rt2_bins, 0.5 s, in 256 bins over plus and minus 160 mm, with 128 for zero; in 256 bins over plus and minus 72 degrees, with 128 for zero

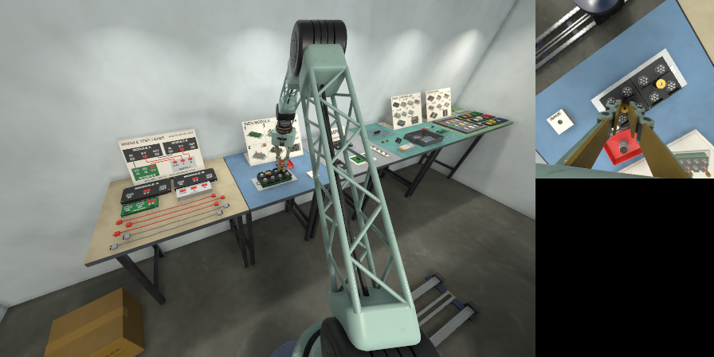R 889 -298 935, 0 0 -100, 67 74 0, 18. Camera 58 174 1594, 72 -32 -62, -41 -91 0

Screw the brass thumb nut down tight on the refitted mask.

0 128 128 128 128 127 57 255
